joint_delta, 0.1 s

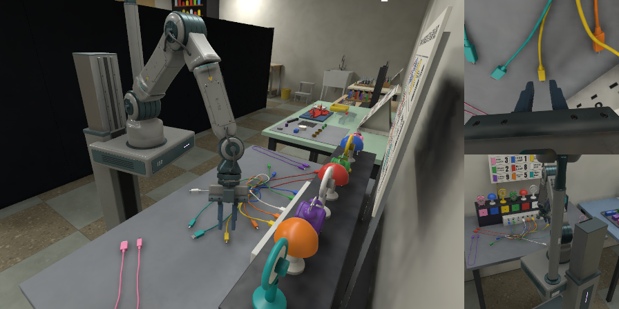R joints 20 42 -1 111 -54 20 98, 534 -244 48, 13 -35 -93, 92 38 -1, 26. Torso joints 543. Camera 729 -752 526, -32 85 -42, 93 37 4

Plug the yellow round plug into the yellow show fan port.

R469533459496475459537500
